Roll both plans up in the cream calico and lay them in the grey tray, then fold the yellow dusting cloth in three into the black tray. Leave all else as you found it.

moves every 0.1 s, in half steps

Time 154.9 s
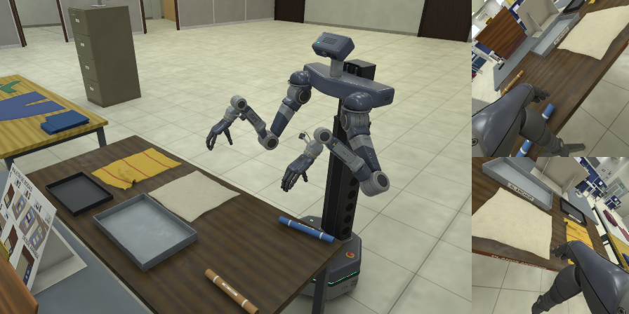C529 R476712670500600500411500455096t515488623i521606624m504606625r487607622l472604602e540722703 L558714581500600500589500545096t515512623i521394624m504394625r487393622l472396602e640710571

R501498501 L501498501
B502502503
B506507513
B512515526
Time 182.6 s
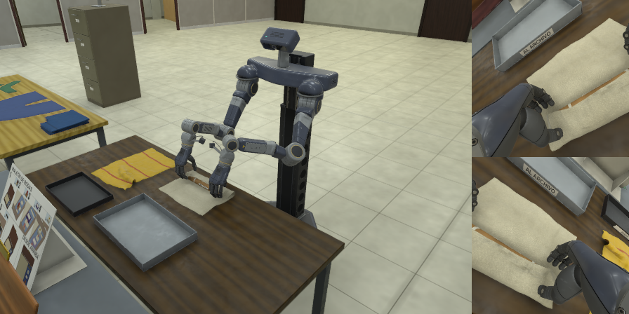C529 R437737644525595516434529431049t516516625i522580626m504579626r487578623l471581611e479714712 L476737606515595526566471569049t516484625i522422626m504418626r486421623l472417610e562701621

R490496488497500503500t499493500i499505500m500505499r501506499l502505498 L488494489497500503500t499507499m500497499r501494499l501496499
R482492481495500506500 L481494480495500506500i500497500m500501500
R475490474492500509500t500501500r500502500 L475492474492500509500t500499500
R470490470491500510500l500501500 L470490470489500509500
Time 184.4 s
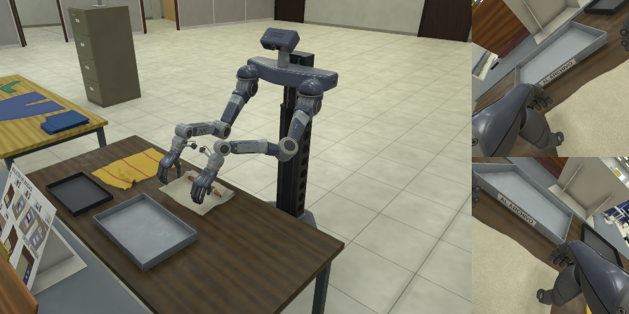C529 R418733623503600497431500428061t515509624i521585626m504584625r487585622l473587609e475706707 L457733586498600502570500572060t515491624i521416625m504415625r487416622l473413609e553694621

hold
hold
R499518499 L500518500
R497538497 L497538497500498500500
R497548497500498500500 L497548497
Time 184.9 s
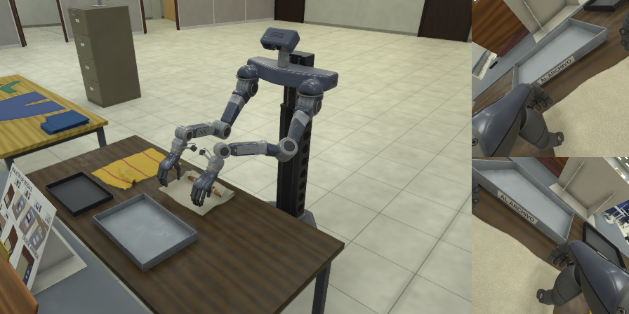C529 R418737623503600497431500428061t515509624i521585626m504584625r487585622l473587609e475707707 L457738586498600502569500572060t515491624i521416625m504415625r487416622l473413609e553695622

R496544499 L499544499
R499534501 L500534500
R501522501 L501522501
R501510501 L503510503
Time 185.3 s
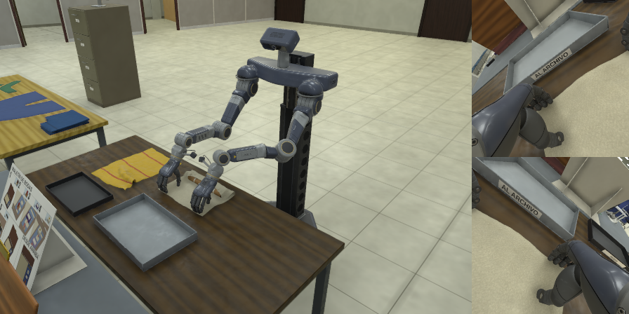C529 R417745622503600497431500427061t515509624i521585626m504584625r487585622l473587609e476708708 L456745585498600502569500572060t515491624i521416625m504416625r487416622l473413609e552697624

L503504503
hold
hold
R504502504t500505500i500497499m500496500r500496500l500495500 L504502504t500496500i500504500m500504500r500504500l500504500
R506502505t500506500i500496499m500495500r500495500 L506502505t500495500i500505500m500505500r500505500l500505500
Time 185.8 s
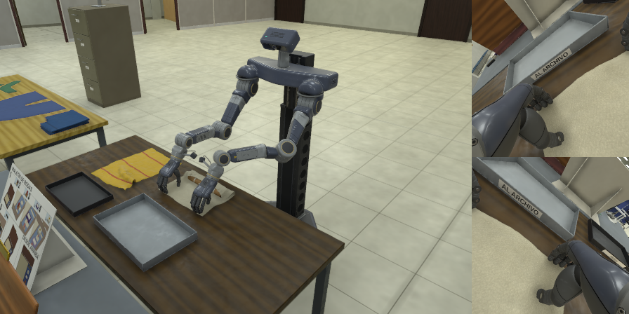C529 R417745622502600497431499427059t515510624i521584626m504584625r487584622l473585609e476708708 L456745585497600502569501572059t515490624i521417625m504416625r487416622l473415609e552698624

R506502508i500495500r500495500l500495500 L507502507t500495500i500505500r500505500l500505500
R506502508t500504500i500495500m500495500r500495500l500495500 L509502508t500495500i500505500m500505500r500505500l500505500
R506502508t500504500i500495500m500495500r500495500l500495500 L507502507t500496500i500505500m500504500r500505500l500505500
R507502507t500504500i500495500r500495500l500495500 L507502507t500496500i500505500m500504500r500505500l500505500
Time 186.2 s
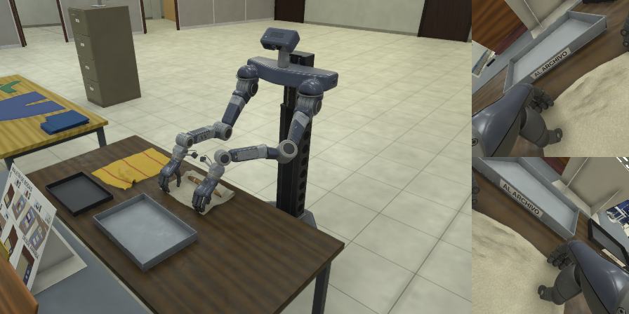C529 R418745623502600497431499427046t515516624i521577625m504578625r487577622l473578609e477710709 L457745586497600502569500572047t515484624i521423625m504422625r487423622l473422609e553699624

R507502507t500504500i500496500m500496500r500495500l500495500 L507502507t500496500i500505500m500504501r500505500l500505500e504498496
R506502508t500503500i500496500m500496500r500495500l500495500 L507502507t500496500i500505500m500504501r500505500l500505500
R506502508t500503500i500496500m500496500r500495500l500495500 L507502507t500496500i500505500m500504500r500505500l500505500
R506502508t500503500i500496500m500496500r500495500l500495500 L507502507t500496500i500506500m500505500r500505500l500505500
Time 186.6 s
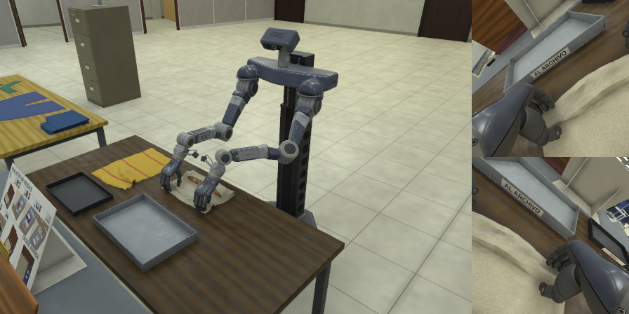C529 R419745625502600497431499427036t515521624i521572625m504573625r487571622l473572609e477711710 L458745587497600502569501572036t515479624i521429626m504426625r487430622l473428609e555699623

R507502507t500503500i500496500m500496500r500495500l500495500 L509502508t500496500i500506500m500505500r500505500l500505500
R507502507t500503500i500496500m500496500r500495500l500495500 L509502508t500496500i500506500m500505500r500505500l500505500
R506502508i500496500r500495500l500495500 L507502507t500496500i500506500m500505500r500505500l500505500
R506502508t500502501i500496501m500496501r500495500l500495500 L507502507t500496500i500506500m500504500r500505500l500505500
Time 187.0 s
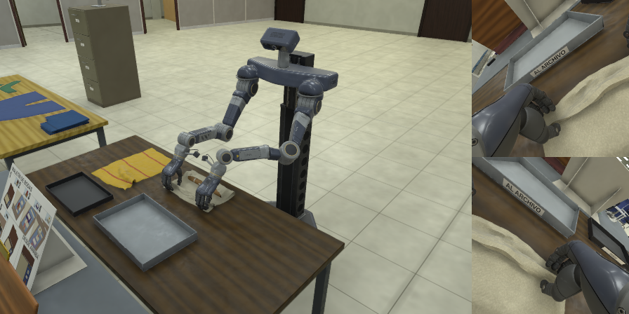C529 R420745626502600497431499427027t515526624i521567625m504568624r487565622l473565609e478712710 L459745588497600502569501572025t515474624i521436626m504433625r487436622l473434609e556700623

R506502508t500502501i500496500r500495500l500495500 L507502507t500496500i500506500m500504500r500505500l500505500
R507502507t500503501i500494500m500496501r500495500l500495500 L507502507t500495500i500506500m500505500r500505500l499505500
R507502507t499505500i500493500m500495500r500495500l500495500 L507502507t500495500i500507499r500505500l499505500
R506502508t499505500m500495500r500494500l500495500 L507502507t500495500i500507499m500505500r500505500l500505500
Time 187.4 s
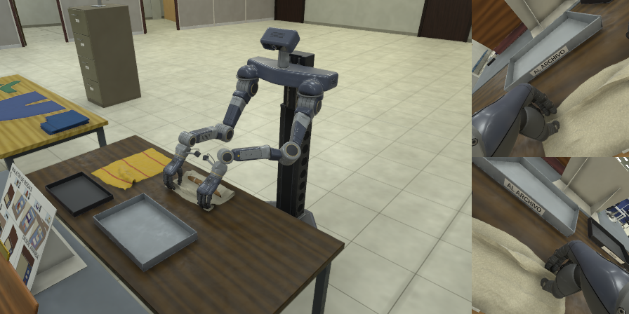C529 R421745626502600497431499427019t515529625i521562626m504564625r487559622l473560609e479713711 L460745589497600502569501572015t515470624i521442626m504438625r487442622l472440609e557701623

R506502508t500505500i500494500m500495500r500494500l500495500 L507502507t500495500i500507500m500505500r500505500l500505500
R506502508t500505500i500493500m500495500r500494500l500495500 L507502507t500495500i500505500r500506500l500505500
Rt500505500i500493500m500495500r500494500l500495500 Lt500495500i500506499m500505500r500506500l500505500
Rt500505500i500493499m500495500r500494500l500495500 Lt500494500i500506498m500505500r500506500l500505500
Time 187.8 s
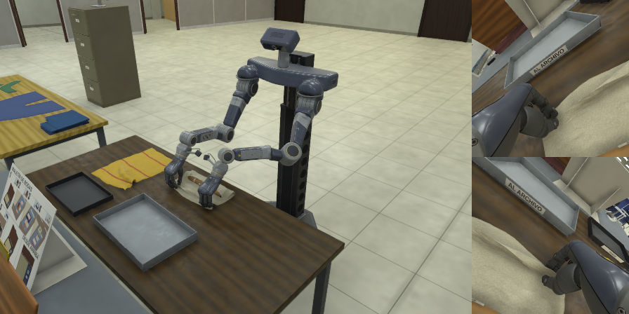C529 R422745628502600497431499427006t515536625i521554626m504558625r487552622l472553609e479714712 L461745590497600502569500572004t515465625i521448626m504443625r487448622l472446609e558701623

Rt499505500i500493498m500495500 Lt500493500i500503499m500505500l500504500
Rt499506499m500495500 Lt500498499m500505500
Rt499506500m500495500 Lm500506500
Rt500503499i500497499m500495500 Lm500506499
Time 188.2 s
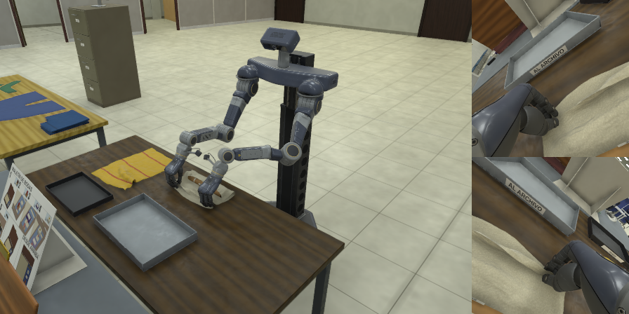C529 R422745628502600497431500427000t515538626i521551626m504552626r487547622l472549609e479714712 L461745590497600502569500572000t515464625i522449626m504449626r487453622l472451609e558701623

Rt500506498i500496498m500499499 Lt501485495i499507497m500502498
Rt502524490i498486494m500495496 Lt503468487i498515493m501505496
Rt504539480i497478490m501491495 Lt506455475i497523488m501509493
Rt506547471i496472485m501488493 Lt506456473i498526486m501511493
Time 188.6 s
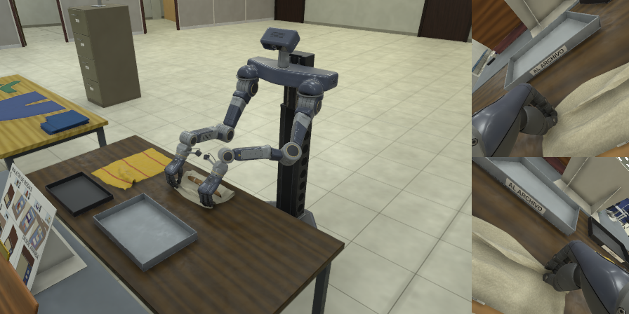C529 R422745628503600497431500427000t515540625i521552626m504549624r487547622l472549609e479714712 L461745590497600502569500572000t515459624i520449626m505450625r487453622l472451609e558701623

Rm501489494 Lt506459474
Rt507545472 Lt506466478
Lt506466477
hold
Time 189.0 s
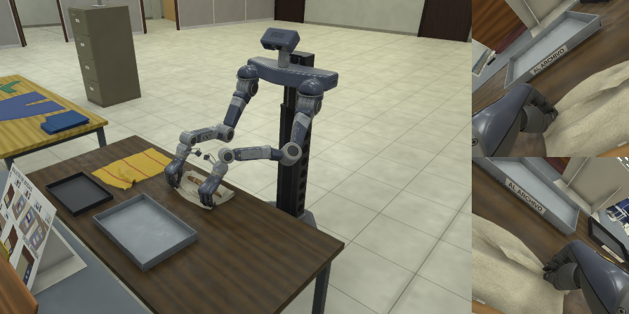C529 R422745628503600497431500427000t515542624i522551626m504549625r487547622l472549609e479714712 L461745590497600502569500572000t516451622i522447626m506453623r487453622l472451609e558701623

Lt505466478i497526487
L503502503504500496500t503477486i498519491m499501498r499493501l498494501
L503502503508500491500t500507500i500493500m498482503r499482502l497479503
L499502499511500488500t499533503i501472500m499470503r499471501l499469501
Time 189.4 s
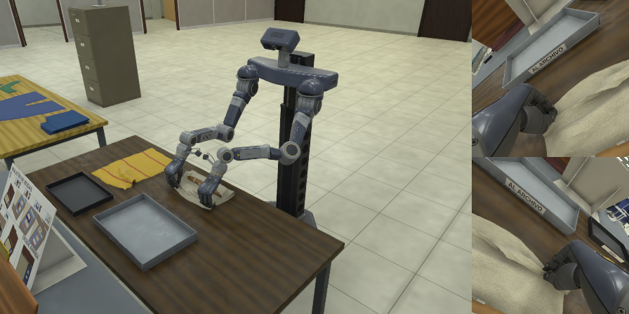C529 R422745628503600497431500427000t515542624i522551626m504549625r487547622l472549609e479714712 L461745591501600506569495572000t515453621i521444626m504445624r486441623l469437612e557700623

L495502493512500487500t500539504i501473499m499467503r501474499l502476499
L488500489511500491500t500535502i499472499r502485498l502486498
L482504484t500516500i499477497m500485500r501489498l502491498
L479504481503498497500t500505499i499483497m500489500
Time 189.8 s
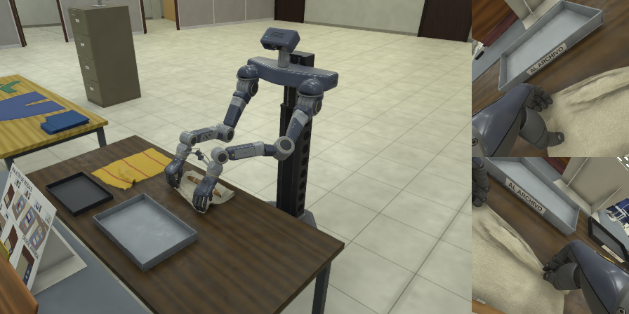C529 R422745628503600497431500427000t515542624i522551626m504549625r487547622l472549609e479714712 L458744588506599511569488572061t515492625i521413624m504418624r487418622l472415610e549694624

L480504484t500499500i499488498m500490500
L483504489501500499500t500499500i500500501m500492501r500499500
R501502501 L487504493i500508502m500493501
Li501509502m500493502
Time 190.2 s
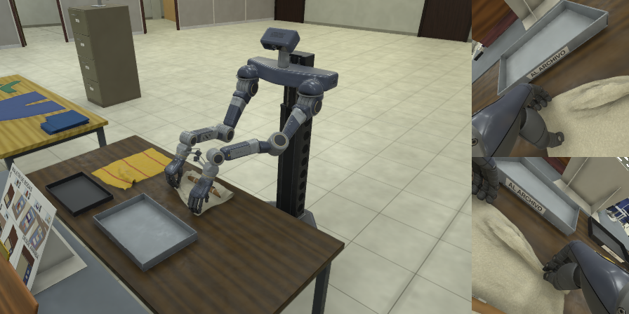C529 R422745628503600497431500427000t515542624i522551626m504549625r487547622l472549609e479714712 L454744585506599512568487572064t515491624i520409624m504415624r487415621l473413609e543689626

L500504503i501508501m500494502
L504504504i500506501
L507504507i500505501
L509504508500500500500i500501500
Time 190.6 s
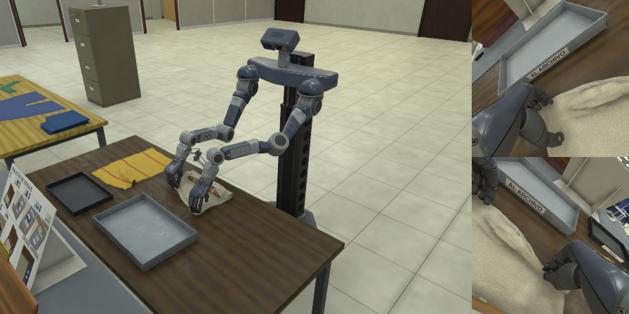C529 R422745628503600497431500427000t515542624i522551626m504549625r487547622l472549609e479714712 L454744586506599511568488572061t515491624i521418626m504412625r487415621l473413609e543690626

L509506508i500499500m500498501
L510506507497500503500m500500501
L510508509493500507500m500502501
L512510511490500507500i500499500m500503501
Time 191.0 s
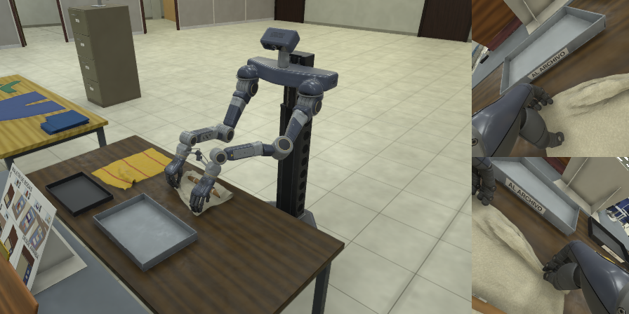C529 R422745628503600497431500427000t515542624i522551626m504549625r487547622l472549609e479714712 L455745587501600506569494572063t515491624i521416626m504410626r487415621l473413609e548694625

L510508509490500507500m500504501
L509508508492500509500m500505501e525516493
L506508505493500507500e520512496
L504506504m500501500r500501500l500501500
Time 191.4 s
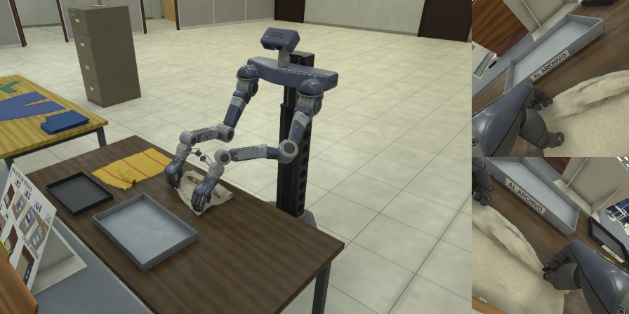C529 R422745628503600497431500427000t515542624i522551626m504549625r487547622l472549609e479714712 L456745587495600500569503572061t515491624i521416626m504415627r487415621l473413609e554698624

Lt500494500i500502500m500501499r500505500l500504500
Lt500490500i500505500m500502499l500505500
Lt500493500i500504500m500501499
Lm500501500r500503500l500502500
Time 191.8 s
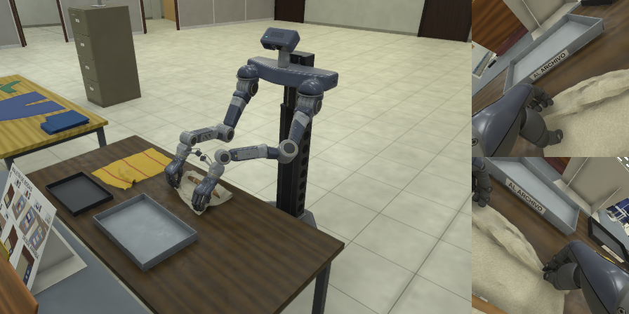C529 R422745628503600497431500427000t515543624i522551626m504549625r487547622l472549609e479714712 L456745588496600501569502572054t515486624i521420626m504416625r487420621l473418609e554698624

Li500501500m500502500r500503500l500503500
Lt500496500i500502500r500503500
L504506501t501482497i500509499m500506499
L506506503500500500500t503466491i499517497m500510498r500502500l500502500
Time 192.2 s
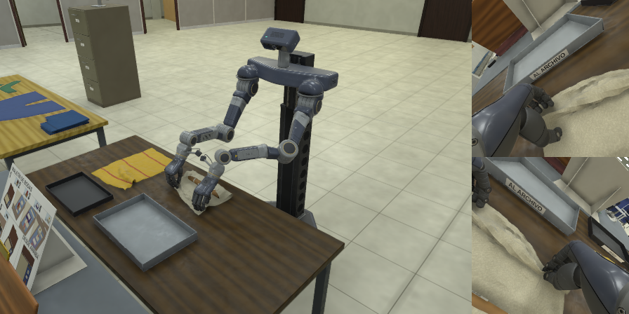C529 R422745628503600497431500427000t515543624i522551626m504549625r487547622l472549609e479714712 L457745588496600501569502572039t515477623i521426625m504421625r487423621l473421609e554698624

L506506505t505455483i499524494m500514497r500503500l500503500
L506504505t504466485i499521494m500515497r500507500l499507500
L507502507t502482492i500515495m500513498r500509500l499509500
L507500507t502485493i500517495m500510499r500509500l500509500
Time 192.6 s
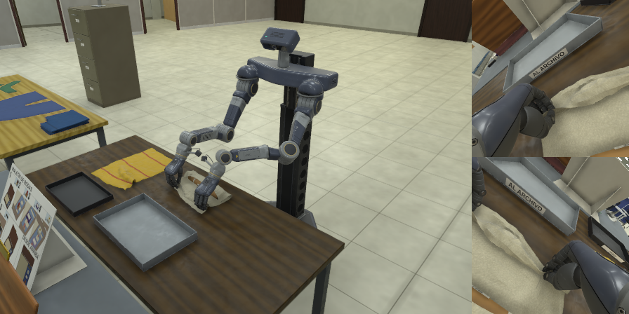C529 R422745628503600497431500427000t515543624i522551626m503549625r487547622l472549609e479714712 L458746589496600501569503572000t518449616i520438623m504437622r487432621l472430609e555700624

L507502507501500499500t502484491i500519493m500507499r500508500l500507500
L505502507t502482490i499521493m500507499r500506500l500506500
L506502508t502481489i499522492m500507498r500505500l500505500
L507502507t502480489r500504500l500504500
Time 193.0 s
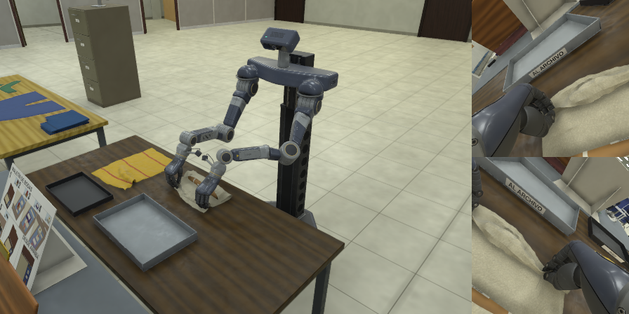C529 R422745628503600497431500427000t515543624i522551626m504549625r487547622l472549609e479714712 L458746590496600501569502572000t518449617i520438625m504440623r487439621l472437609e556700624

L507504507t503479488i500524491m501508498r500503500l500503500
L507504507t503479487i500525490r500503500l500503500
L507504507t503478486i500526489m501509497
L509504505t504477486r500502500l500502500
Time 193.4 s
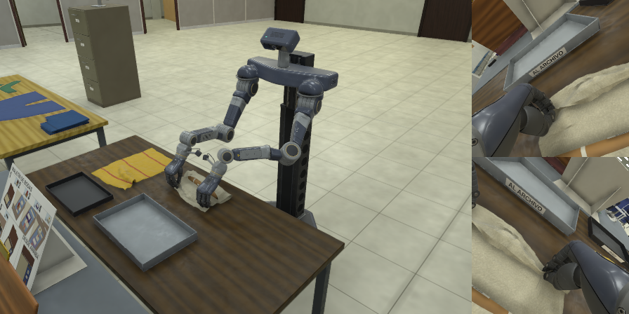C529 R422745628503600497431500427000t515543624i522551626m503549625r487547622l472549609e479714712 L459746591496600501569502572000t520449618i524438625m505442623r487443622l472441609e557701624

L507504507i500527489r500502500l500502500
L506504508t500477486m500508497r500502500l500502500
L506504508i492522490r500502500l500502500
L507504507t503478486i494524490m500509497r500502500l500502500
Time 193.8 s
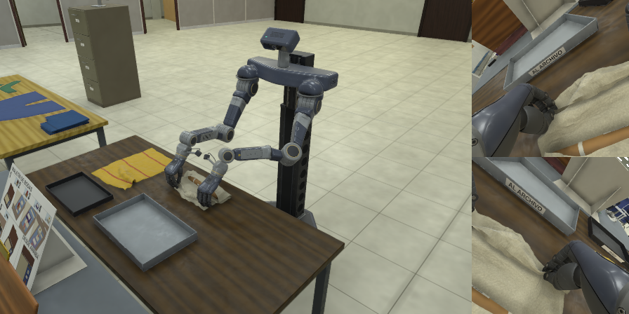C529 R422745628503600497431500427000t515543624i522551626m503549625r487547622l472549609e479714712 L460746592496600501569502572000t517446617i525440625m504443623r487445622l472443609e559702624

L509504505i495525489
L507506507t503478485i494526489m501510496r500502500
L506506505t504477484i495527488l500502500
Lm502510496
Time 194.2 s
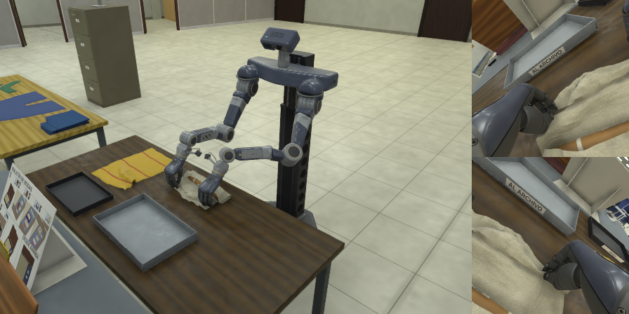C529 R422745628503600497431500427000t515543624i522551626m503549625r487547622l472549609e479714712 L461745593496600501569502572000t516446618i523440626m503444624r487447622l472445609e559703624

Lt504476484r500501500
hold
Li497528487
Lm501511495r500501500
L506506500l500501500
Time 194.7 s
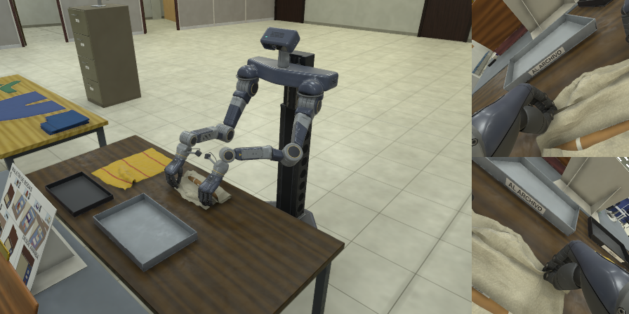C529 R422745628503600497431500427000t515543624i522551626m503549625r487547622l472549609e479714712 L461745593496600501569502572000t516446618i523440626m502444624r487448622l473446609e559703624

R502490504 L506496503
R505476507 L507482504
R506466505 L507468504
R506466505 L507464507i497529487
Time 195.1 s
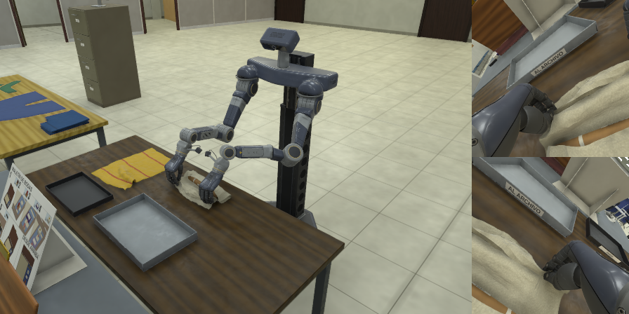C529 R423741628503600497431500427000t515543624i522551626m503549625r487547622l472549609e479714712 L462741593496600501569502572000t516446618i522440626m502444624r487449622l473447609e560702623

R506476505 L505476507
L502490504t505475483
hold
hold
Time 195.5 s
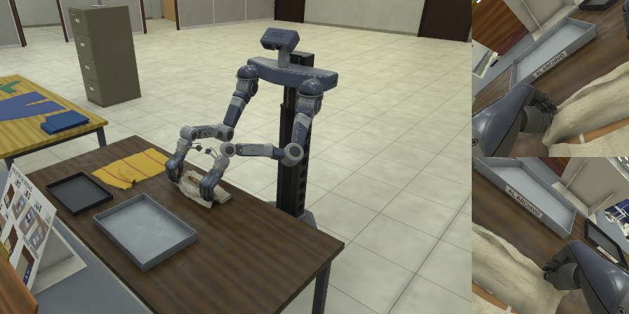C529 R423739629503600497431500427000t515543624i522551626m503549625r487547622l472549609e479714712 L462739594497600501569501572000t516446618i523440627m502444624r487449622l473447609e560702622

hold
R509482511 L499476499
R518464519 L497456494501500499500
R528456529501502499500 L503442500e489468485
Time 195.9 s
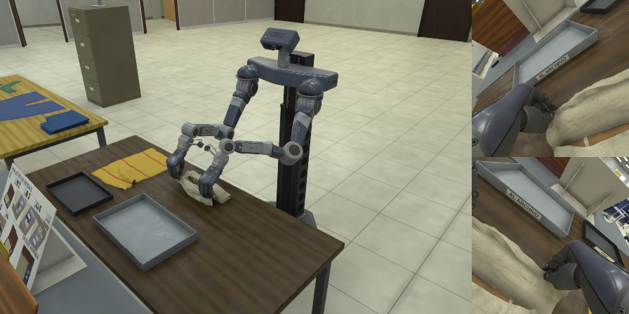C529 R425734631503600497431500428000t515543624i522551626m503549625r487547622l472549609e479715712 L462733593497600502569501572000t516446618i523440627m502444624r487449622l473447609e559699622

R535456535 L513442509503500497500
R541460544506500497500 L531450528504500496500
R545470549507500495500 L544466546505500494500
R546486548505500494500 L552484553505500494500
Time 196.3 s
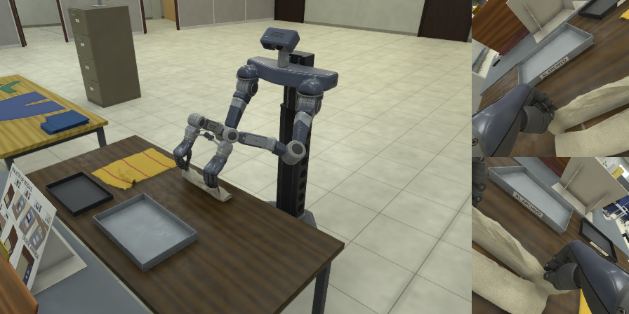C529 R434727641505600500431503428000t515543624i522551626m503549625r487547622l472549609e482718715 L469724600500600505569496572000t516446618i523440627m502444624r487449622l473447609e561697619

R543498545507500493500 L550498555508500494500
R540508542510500493500 L546512550508500494500e526518502
R537516540508500494500 L543520545507500493500
R531520534505500494500 L538526541507500493500
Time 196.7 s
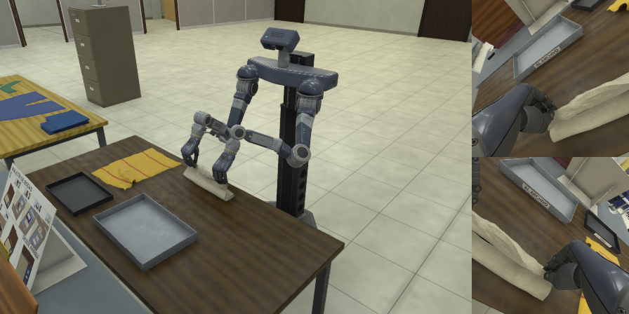C529 R443729649510599505431510428000t515543624i522551626m503549625r487547622l472549609e485722719 L479727611505599510569490572000t516446618i523440627m502444624r487449622l473447609e568702620

R525522529505500494500 L534528537505500494500
R521524525505500494500 L528530531505500494500
R519524520504500496500 L524530527
R516522518504500496500 L522528523504502496500
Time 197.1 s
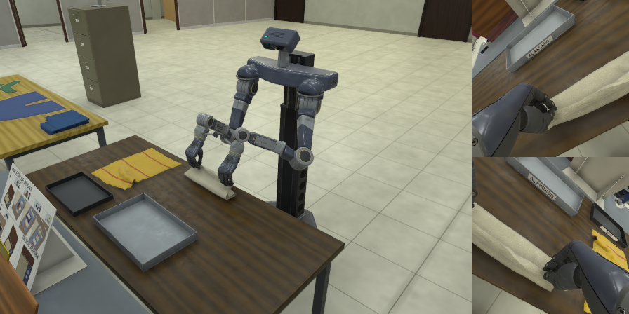C529 R448734654513599508431515429000t515543624i522551626m503549625r487547622l472549609e489725723 L485734617508599513568485571000t516446618i523440627m502444624r487449622l473447609e572707623

R513518515506500497500 L519524520504500496500
R509510508 L512512514
R504502504
hold
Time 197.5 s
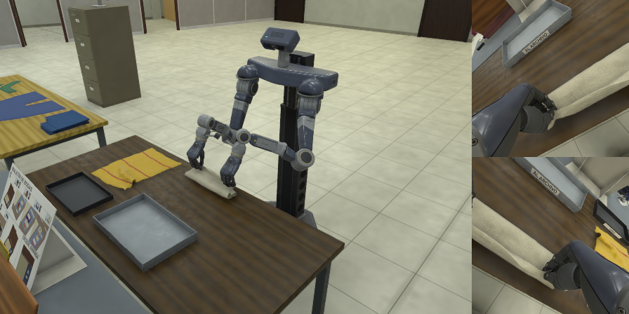C529 R449736656514598510432518429000t515543624i522551626m503549625r487547622l472549609e490726724 L487736619510598515568483571000t516446618i523440627m502444624r487449622l473447609e574710624

hold
hold
L501500501
R503500503t506536479i496478489m501494496r499505501l498503501 Lt504481488i497524490m502506497r500496501l499497501
R504500504t502507496i499503500m500515502r498520503l498514503 L504500504t500508503i498501499m501488502r499484503l496481503
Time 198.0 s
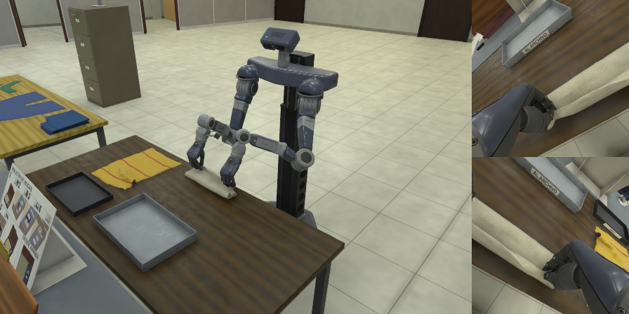C529 R449736656514598510432518429000t515543624i523552626m503551625r487550623l471551610e490726724 L487736619510598515568483571000t514446618i520438627m502444624r487446622l472445610e574710624

R506498505t500468502i499534501m500536502r498541502l499534501 L505498507t500544508i500474500m501473503r499465502l497469501
R505498507t501453501i500541499m501539501r500541499l500539497 L506498508t501554507i502472499m501467502r500464499l500467497
R505500507t501454500i499535498l501527496 L507498507t500547501i501469498m502476500r501476498
R506500508t500477498i499517497m501515498r502513497l502514496 L507500507t500523498i500485498m501483498r501487498l502486495
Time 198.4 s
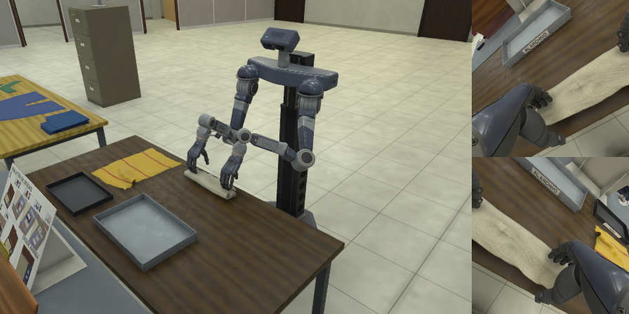C529 R450736657514598510432518429078t516500625i522593626m504591626r486593623l471592608e490727725 L488736620509598515568483571076t515499625i521407626m504410626r487408623l471409609e574710625

R510496509t500493499l502507497 L510498509t500508499m501488498r501493499l502493497
R518492516 L516494518m500491498e510502498
R525490526497500500500t500501500 L521488527500500503500m500496499
R532484533494500500500 L526484537499500504500m500502501
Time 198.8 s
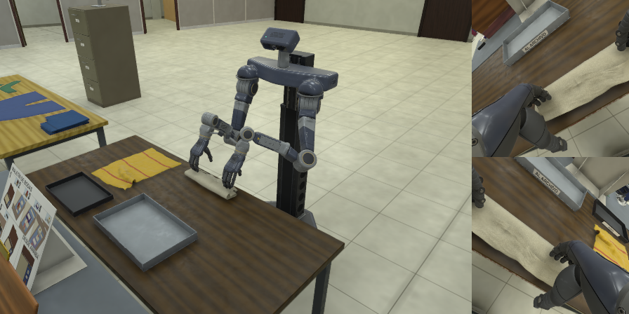C529 R454735661514599509431516429085t515497625i521597625m504596625r487597622l473595607e492729727 L492735625508599515568484571086t515503625i521404625m504400624r488403622l472403606e576712625

R540478539492500500500 L528478550499502507500
R549472545487502502500 L525472564498502514500m500503501
R552468547482502502500 L524468574497500519500
R553466549480502504500 L524468574497500519500e512520519
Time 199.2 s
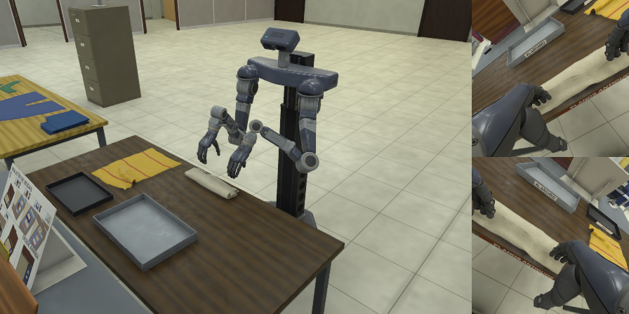C529 R463729669513599499431508428084t515497624i521597625m504596625r487597622l473595607e499733735 L496730636499599513570492571085t515503625i521404625m504403626r488403622l472403606e580717629

R547470543482502502500 L521470566496500516500e509514514
R537478531487502502500 L516478550498500511500e505510513
R523488519494500500500 L508488532499500507500e502508510
R509496508499500499500 L503496514500500503500e500504503
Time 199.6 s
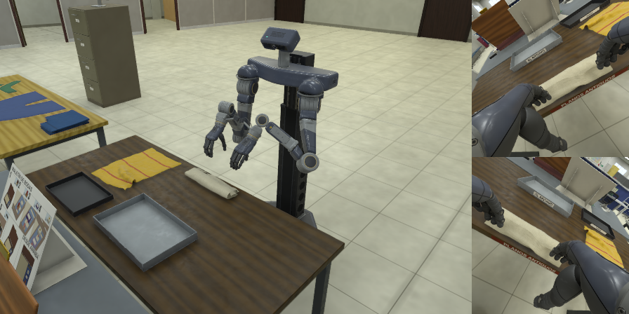C529 R471724675511599489430500429084t515497624i521597625m504596625r487597622l473595607e504735742 L500725648489599511570500571085t515503625i521404625m504403626r488403622l472403606e582719632

hold
hold
R501498501
B503500500
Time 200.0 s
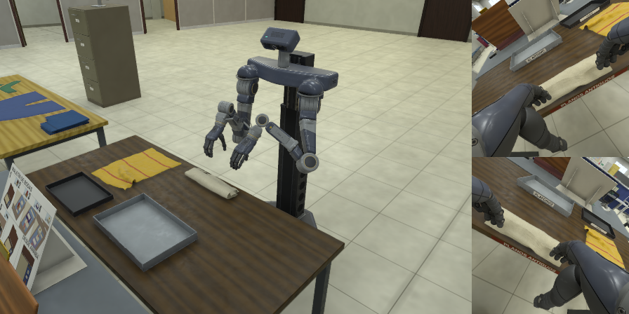C529 R471725675511599489429500429084t515497624i521597625m504596625r487597622l473595607e504735742 L499725647489599511570500571085t515503625i521404625m504403626r488403622l472403606e581719632

B512501500
R500500500 B524502501
R496502496500500500500 B536504502
B546504502
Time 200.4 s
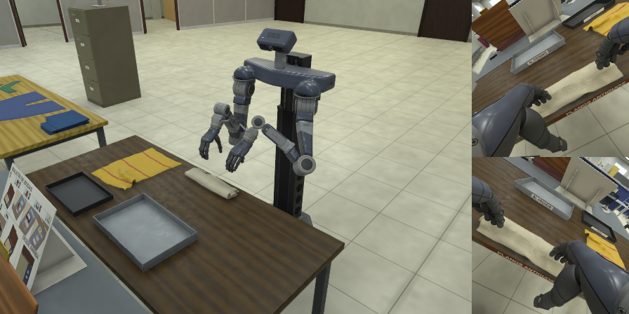C529 R466724669511599489430500429084t515497624i521597625m504596625r487597622l473595607e498735735 L494724641489599510570500572085t515503625i521404625m504403626r488403622l472403606e576719625

R498502496 B552504502
B553504502
B551505502
B545504502
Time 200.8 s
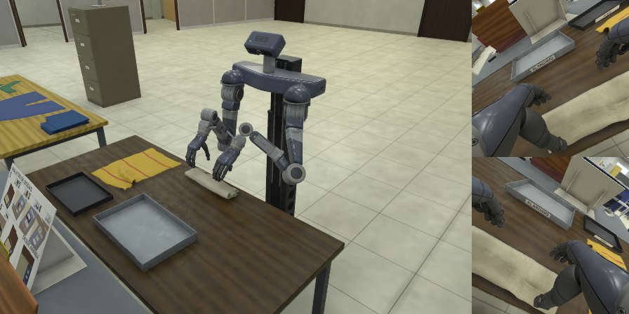C529 R449725647511599489430500428084t515497624i521597625m504596625r487597622l473595607e484735717 L478725620489599511569500572085t515503625i521404625m504403626r488403622l472403606e562719608

B537503501
B527502501
B515501501
hold
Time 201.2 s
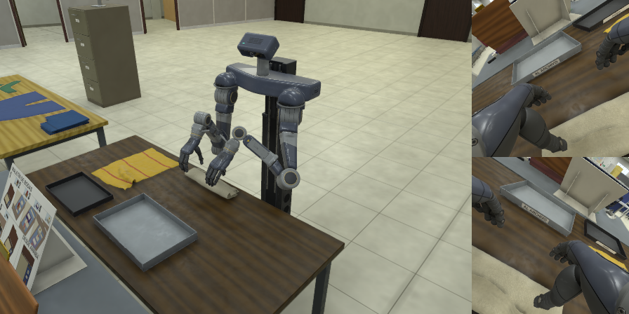C529 R443725639511599489430500428084t515497624i521597625m504596625r487597622l473595607e476735707 L472725612489599511569500572085t515503625i521404625m504403626r488403622l472403606e554719598

hold
hold
hold
hold
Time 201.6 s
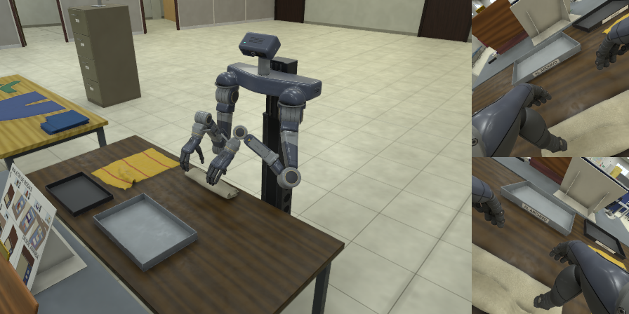C529 R444724640511599489430500428084t515497624i521597625m504596625r487597622l473595607e476735707 L472725613489599511569500572085t515503625i521404625m504403626r488403622l472403606e554719598

hold
hold
hold
hold
